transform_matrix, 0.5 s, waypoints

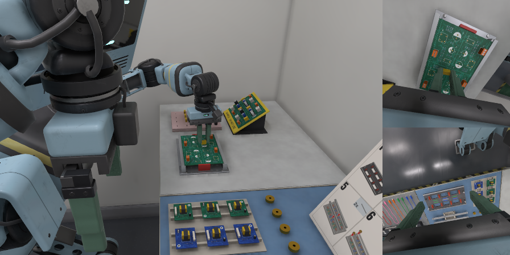R 317 -385 347, 0 0 -100, 0 100 0, 110. L 523 220 65, 1 0 -100, -99 -14 -1, 17. Base. Camera 392 -643 570, 9 88 -47, 100 -10 1
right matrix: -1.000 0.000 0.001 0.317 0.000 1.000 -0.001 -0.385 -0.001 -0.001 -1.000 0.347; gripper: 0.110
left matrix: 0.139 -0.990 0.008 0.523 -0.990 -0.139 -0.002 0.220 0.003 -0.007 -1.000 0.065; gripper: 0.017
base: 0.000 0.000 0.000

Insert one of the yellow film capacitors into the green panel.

left matrix: 0.000 -1.000 0.005 0.528 -1.000 0.000 0.000 0.199 0.000 -0.005 -1.000 0.058; gripper: 0.009
